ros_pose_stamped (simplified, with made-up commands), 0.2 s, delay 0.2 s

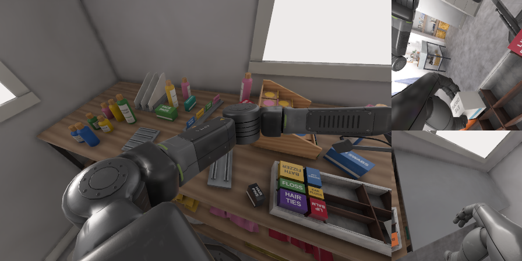R 514 -341 282, 0 1 -100, 94 -34 -1, 56, tips 15 11 124, 24 82 125, 6 82 125, -10 40 66, -21 39 59. L 474 -139 110, 24 -44 -87, 87 49 0, 36, tips 15 -21 124, 24 -72 125, 6 -72 125, -10 -43 56, -22 -42 51. Base. Head 52 40. Camera 109 65 497, 39 60 -70, 78 -62 -10
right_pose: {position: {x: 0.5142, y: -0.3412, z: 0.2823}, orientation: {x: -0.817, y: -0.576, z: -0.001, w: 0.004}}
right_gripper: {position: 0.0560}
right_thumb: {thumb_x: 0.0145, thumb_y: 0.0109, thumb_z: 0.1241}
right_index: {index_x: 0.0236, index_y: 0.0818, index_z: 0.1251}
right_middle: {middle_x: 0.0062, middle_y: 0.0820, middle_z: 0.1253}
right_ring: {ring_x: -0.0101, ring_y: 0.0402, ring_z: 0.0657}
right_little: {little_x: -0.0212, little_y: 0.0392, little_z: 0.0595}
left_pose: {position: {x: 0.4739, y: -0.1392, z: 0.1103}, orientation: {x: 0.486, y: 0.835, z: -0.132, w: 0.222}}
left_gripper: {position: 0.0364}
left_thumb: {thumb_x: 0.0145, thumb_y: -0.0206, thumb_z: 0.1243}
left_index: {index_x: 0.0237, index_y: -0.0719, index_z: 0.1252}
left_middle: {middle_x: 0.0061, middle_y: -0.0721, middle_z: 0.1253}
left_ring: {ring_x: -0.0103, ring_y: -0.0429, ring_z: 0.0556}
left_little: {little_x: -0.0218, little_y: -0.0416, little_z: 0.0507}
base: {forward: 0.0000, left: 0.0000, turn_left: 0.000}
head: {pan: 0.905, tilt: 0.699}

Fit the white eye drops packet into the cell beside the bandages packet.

right_pose: {position: {x: 0.5141, y: -0.3412, z: 0.2823}, orientation: {x: -0.817, y: -0.576, z: -0.001, w: 0.004}}
right_thumb: {thumb_x: 0.0146, thumb_y: 0.0109, thumb_z: 0.1241}
right_index: {index_x: 0.0236, index_y: 0.0820, index_z: 0.1251}
right_middle: {middle_x: 0.0062, middle_y: 0.0820, middle_z: 0.1252}
right_ring: {ring_x: -0.0102, ring_y: 0.0401, ring_z: 0.0658}
right_little: {little_x: -0.0215, little_y: 0.0392, little_z: 0.0588}
left_pose: {position: {x: 0.4740, y: -0.1370, z: 0.1090}, orientation: {x: 0.488, y: 0.833, z: -0.132, w: 0.224}}
left_gripper: {position: 0.0214}
left_thumb: {thumb_x: 0.0154, thumb_y: -0.0308, thumb_z: 0.1228}
left_index: {index_x: 0.0227, index_y: -0.0662, index_z: 0.1242}
left_middle: {middle_x: 0.0061, middle_y: -0.0679, middle_z: 0.1237}
left_ring: {ring_x: -0.0105, ring_y: -0.0433, ring_z: 0.0554}
left_little: {little_x: -0.0212, little_y: -0.0411, little_z: 0.0516}
base: {forward: 0.0000, left: 0.0002, turn_left: 0.000}
head: {pan: 0.903, tilt: 0.699}
